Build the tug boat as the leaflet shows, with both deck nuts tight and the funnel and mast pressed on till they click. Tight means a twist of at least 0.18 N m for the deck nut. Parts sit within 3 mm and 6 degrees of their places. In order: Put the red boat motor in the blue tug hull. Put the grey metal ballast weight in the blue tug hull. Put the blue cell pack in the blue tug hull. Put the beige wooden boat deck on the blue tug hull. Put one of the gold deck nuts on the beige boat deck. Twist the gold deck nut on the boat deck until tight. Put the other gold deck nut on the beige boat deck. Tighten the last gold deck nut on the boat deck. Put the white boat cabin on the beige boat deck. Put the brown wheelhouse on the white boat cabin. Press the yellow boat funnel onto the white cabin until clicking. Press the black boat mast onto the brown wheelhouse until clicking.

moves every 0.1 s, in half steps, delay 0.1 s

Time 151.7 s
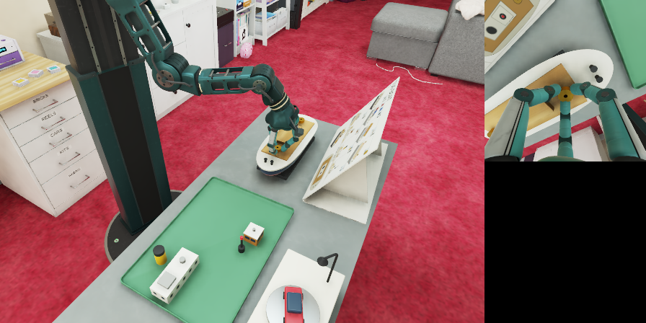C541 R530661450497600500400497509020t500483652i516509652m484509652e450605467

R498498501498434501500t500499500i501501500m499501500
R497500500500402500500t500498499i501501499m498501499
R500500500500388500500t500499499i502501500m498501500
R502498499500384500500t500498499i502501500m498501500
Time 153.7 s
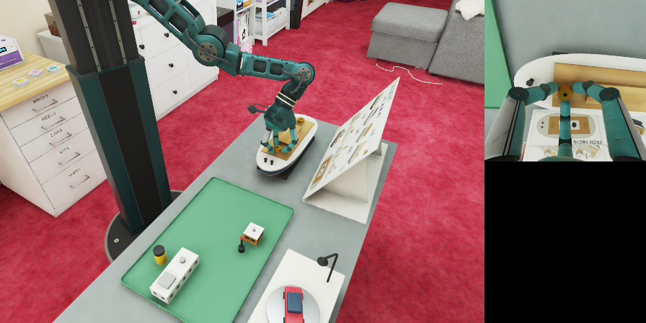C541 R530660450502600504575496566031t500476652i520512652m480512652e480585467

R500500500499384498500
R500502500499384498500
R498502501499382498500
R498500501500384500500
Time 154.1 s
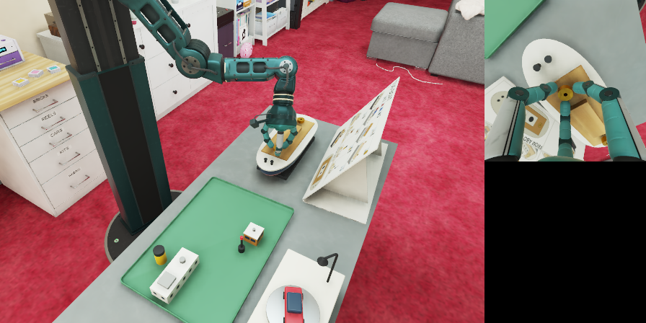C541 R530660450499600504499496600031t500476652i520512652m480512652e467596471

R499500498500384500500
R499500498500386497500
R500502500500386497500
R500502500502398499500
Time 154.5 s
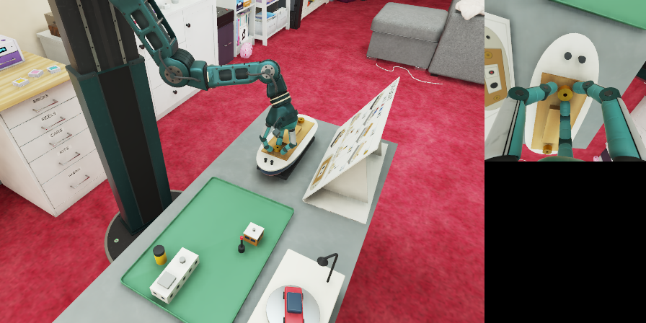C541 R530660450496600502424496565031t500476652i520512652m480512652e455603470

R502500499502440499500
R502500499500478497500
hold
hold
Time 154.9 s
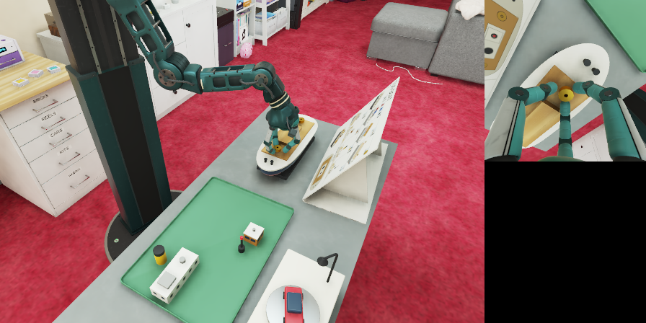C541 R530660450497600500405497532031t500476652i520512652m480512652e451604468

hold
hold
R497500500
R496500501501500502500
hold
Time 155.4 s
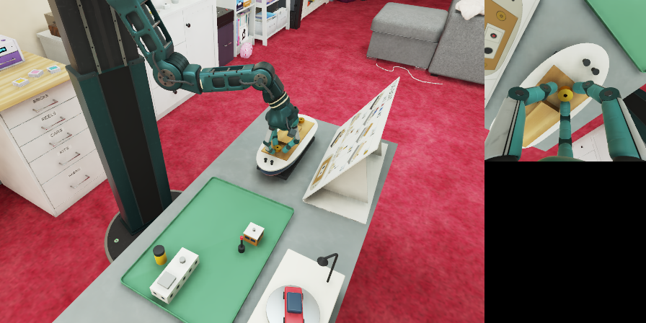C541 R530660450497600500406497533031t500476652i520512652m480512652e451605468

R500500500
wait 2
Rt500505500i496498500m503498500
hold
Rt500505500i496498500m503498500
